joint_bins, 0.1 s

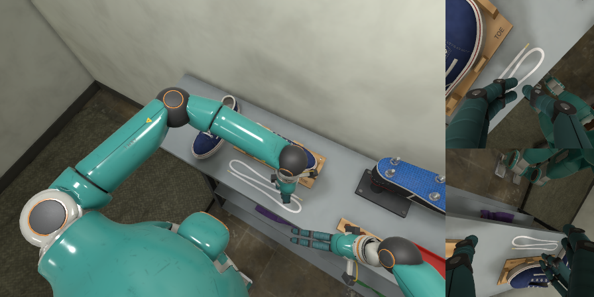R joints 59 93 -69 128 109 -50 -76, 311 -240 904, -4 47 -88, -40 80 45, 126, tips 0 -75 146, 12 74 147, -12 74 147. L joints 97 17 -89 84 -89 74 -58, 397 -90 875, 0 -1 -100, -81 -59 0, 6, tips 0 12 145, 12 -11 147, -12 -11 147. Torso joints 485. Base. Camera 144 -131 1693, 31 31 -90, 54 -84 -10

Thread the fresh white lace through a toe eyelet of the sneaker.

128 128 128 128 128 128 128 255 128 128 128 128 128 128 128 128 128 127 126 127 127 127 127 115 14 128 128 128 128 128 128 128 128 128 128 128 128 128
